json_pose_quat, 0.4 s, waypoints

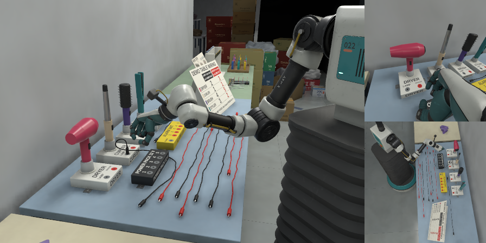R 504 -416 962, 49 6 -87, 21 -98 5, 14, tips 17 26 107, 18 67 108, 7 44 74, -10 40 66, -21 39 59. Base. Camera 784 492 1379, -42 -84 -34, -90 44 0
{"arm": {"position": [0.504, -0.416, 0.962], "rotation": [0.003, -0.961, -0.107, -0.257], "gripper": 0.014, "thumb": [0.017, 0.026, 0.107], "index": [0.018, 0.067, 0.108], "middle": [0.007, 0.044, 0.074], "ring": [-0.010, 0.040, 0.066], "little": [-0.021, 0.039, 0.059]}, "base": [0.000, 0.000, 0.000]}

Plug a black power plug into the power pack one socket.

{"arm": {"position": [0.526, -0.315, 0.863], "rotation": [0.072, -0.925, -0.281, -0.247], "gripper": 0.015, "index": [0.018, 0.068, 0.108]}}
